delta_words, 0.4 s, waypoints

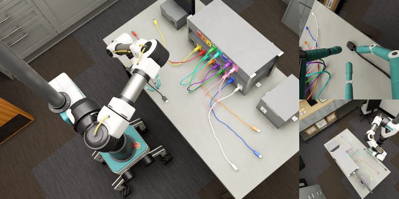R -178 1365 618, 49 59 -64, -36 81 46, 36, tips 0 -24 200, 21 12 199, -21 12 200. Base. Camera 1428, -14 92 37, 99 15 0

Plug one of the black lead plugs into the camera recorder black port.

R right 33 down 39 near 40 ccw 1 open 1t500501500i500500500m500500500 B500500500
